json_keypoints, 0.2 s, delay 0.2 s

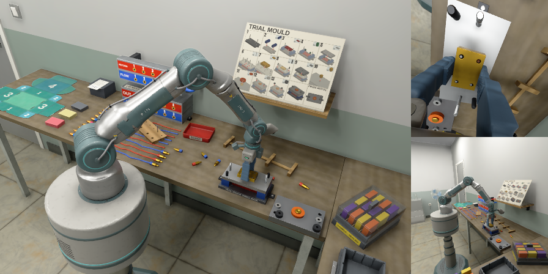R 573 -280 82, 5 1 -100, 97 24 5, 48. Camera -377 -811 1059, 62 51 -60, 65 -76 2
{"arm": {"points": [567.1, -280.5, 201.5, 539.7, -288.0, 80.0, 605.6, -271.5, 83.2]}}

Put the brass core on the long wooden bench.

{"arm": {"points": [565.9, -281.6, 204.4, 543.6, -287.2, 83.0, 600.9, -272.9, 86.2]}}
